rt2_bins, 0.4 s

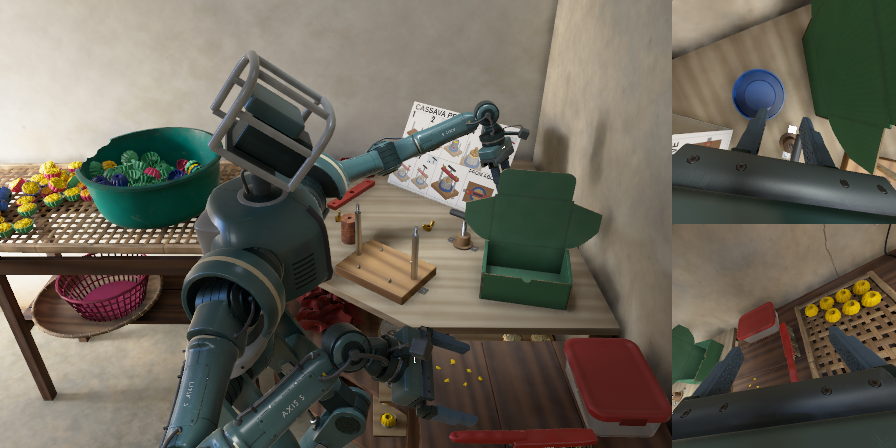R 465 -261 293, 82 33 -48, 21 -94 -28, 110. L 495 572 209, 34 -14 -93, -38 -93 0, 42. Base. Camera 479 -909 986, -26 80 -53, 96 29 -4

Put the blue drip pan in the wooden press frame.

0 128 128 128 128 128 128 0 140 125 56 138 152 145 189 128 128 128
